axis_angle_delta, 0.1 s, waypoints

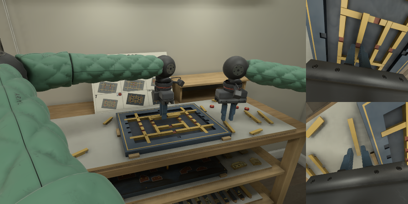R 647 -240 51, 0 0 -100, 22 98 0, 21. L 739 10 53, 0 0 -100, -100 0 0, 11. Base. Camera 64 253 416, 88 -26 -39, -29 -96 -1

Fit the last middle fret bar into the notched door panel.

right position: 0.0 -0.1 -2.2
left position: 0.0 0.0 -1.0; rotation: -0.60 -0.60 0.53 0.2; gripper: 0.0
base: 0.0 0.0 0.0
